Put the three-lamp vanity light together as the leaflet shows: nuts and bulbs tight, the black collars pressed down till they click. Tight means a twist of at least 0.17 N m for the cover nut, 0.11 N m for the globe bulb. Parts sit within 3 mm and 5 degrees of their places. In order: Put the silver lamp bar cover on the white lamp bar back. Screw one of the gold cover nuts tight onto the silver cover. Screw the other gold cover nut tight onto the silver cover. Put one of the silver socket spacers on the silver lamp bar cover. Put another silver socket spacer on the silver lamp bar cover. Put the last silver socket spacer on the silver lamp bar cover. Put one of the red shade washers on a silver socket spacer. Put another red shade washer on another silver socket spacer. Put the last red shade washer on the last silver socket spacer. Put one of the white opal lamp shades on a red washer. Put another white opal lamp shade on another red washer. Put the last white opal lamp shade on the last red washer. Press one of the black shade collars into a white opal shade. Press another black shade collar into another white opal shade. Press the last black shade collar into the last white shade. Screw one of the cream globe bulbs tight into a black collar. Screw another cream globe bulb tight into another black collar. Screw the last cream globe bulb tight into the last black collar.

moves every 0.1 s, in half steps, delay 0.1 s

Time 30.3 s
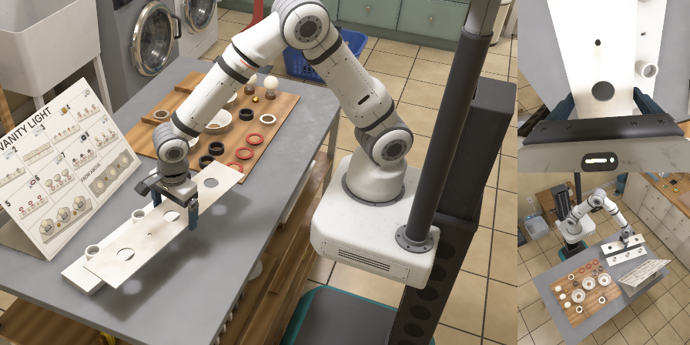C540 R454730479495600504419494558104e522609496

R452496526498500499500
R438496533
R429496538
R429500540
R437512535
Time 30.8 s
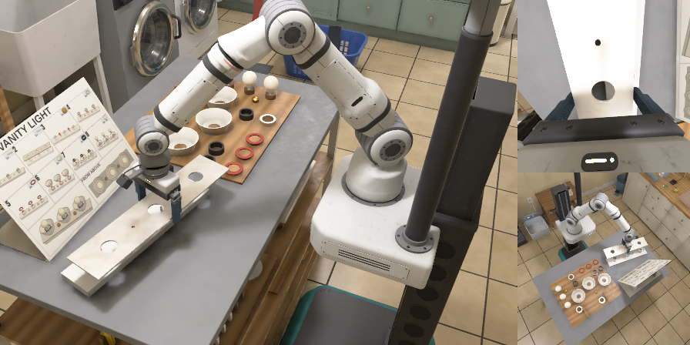C540 R438730488496600503419495558104e513616500

R450522527
R471530515
R489528504
R500516500
hold
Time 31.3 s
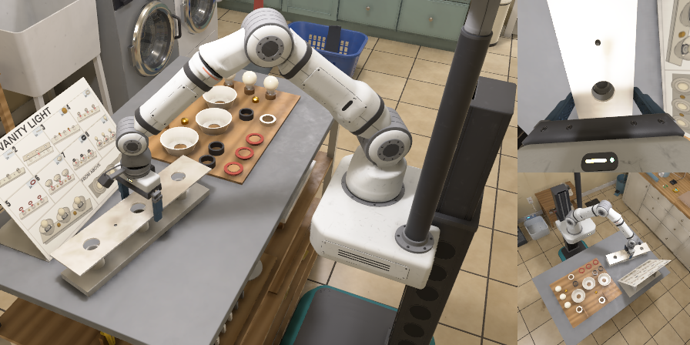C540 R431737492495600503419495558104e506622501

hold
hold
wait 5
R503500499
R503506499
R501508498
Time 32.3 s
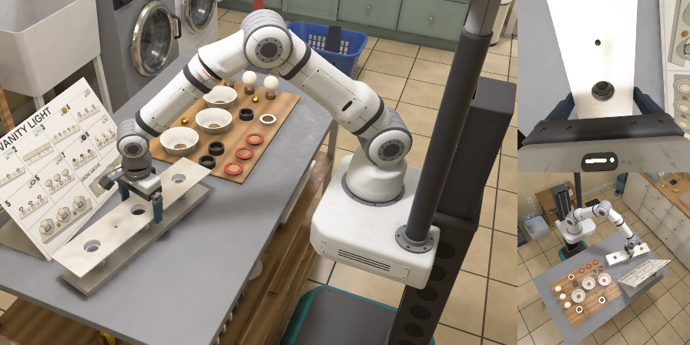C540 R431738492495600503419495558104e506623501

R501508498
R501506498
R502508501
R500506500
R500508500
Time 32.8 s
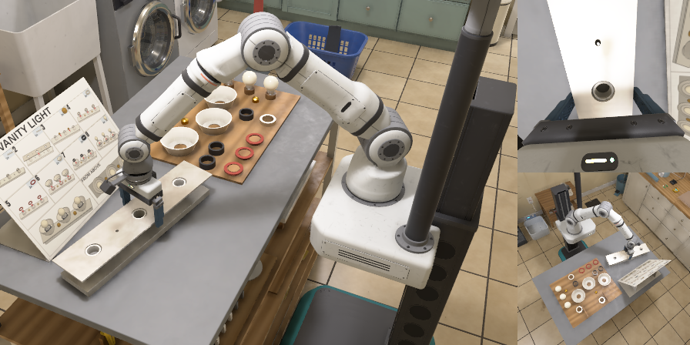C540 R431741492495600503419495558104e505624501

R501508498
R502508501
R502508501
R500506500
R501508498
